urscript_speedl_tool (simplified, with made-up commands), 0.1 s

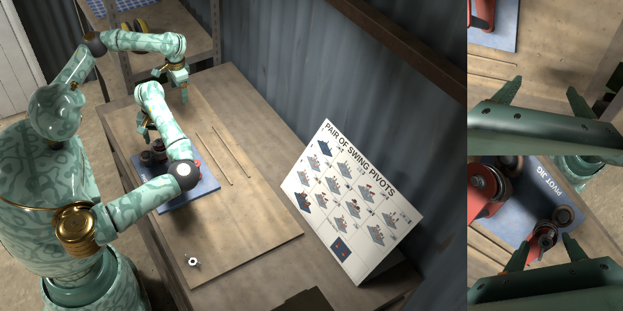R -267 1103 1031, 0 100 0, -100 0 8, 66. L -212 1076 1254, 0 100 0, -47 0 88, 90. Base. Camera 1233, -1 75 66, 100 1 0

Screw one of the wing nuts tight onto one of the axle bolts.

right: speedl(in_tool([0.000, 0.000, 0.000, 0.00, 0.00, 0.00]), a=5)
right: rq_move(84)
left: speedl(in_tool([0.000, 0.000, 0.000, 0.00, 0.00, 0.00]), a=5)
left: rq_move(47)
set_base([0.000, 0.000, 0.00])
